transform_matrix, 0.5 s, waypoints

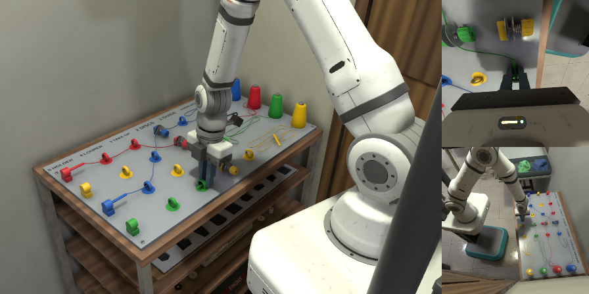R 462 105 16, -2 9 -100, -96 -26 0, 12. Base. Camera -237 520 649, 70 -46 -55, -53 -85 2
matrix: 0.262 -0.965 -0.022 0.462 -0.961 -0.263 0.091 0.105 -0.094 -0.002 -0.996 0.016; gripper: 0.012
base: 0.000 0.000 0.000

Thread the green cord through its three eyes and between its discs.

matrix: 0.262 -0.965 -0.021 0.462 -0.961 -0.263 0.086 0.105 -0.089 -0.003 -0.996 0.016; gripper: 0.035
